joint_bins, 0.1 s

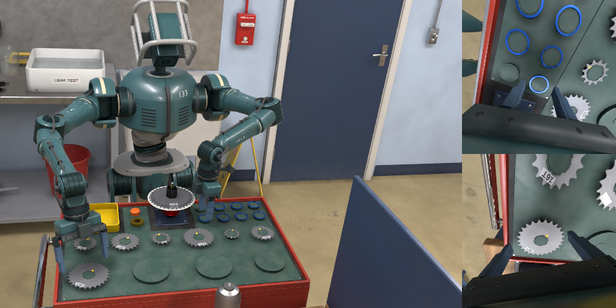R joints 95 39 -102 49 101 -70 -8, 654 -364 1008, 25 8 -96, -29 96 0, 110. L joints 101 16 -107 84 102 -77 -23, 490 35 999, 0 0 -100, 100 2 0, 54. Torso joints 438. Base. Camera 1816 -495 1898, -82 37 -43, 37 92 9

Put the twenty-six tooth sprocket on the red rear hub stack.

128 128 128 128 128 128 128 255 126 128 127 128 126 129 128 124 128 128 128 128
